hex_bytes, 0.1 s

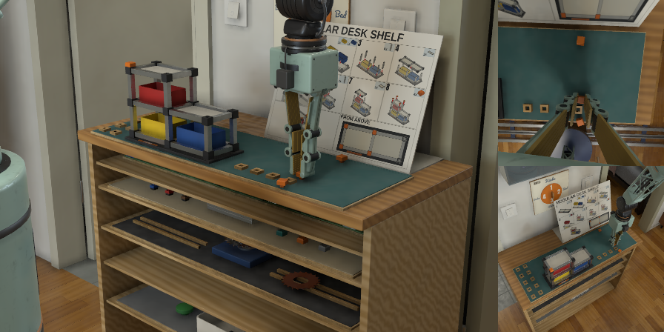R 107 516 1548, 0 100 0, 66 0 -75, 17. Camera 558, 0 32 95, 100 1 0

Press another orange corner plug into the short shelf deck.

8077FF804800800800FFF
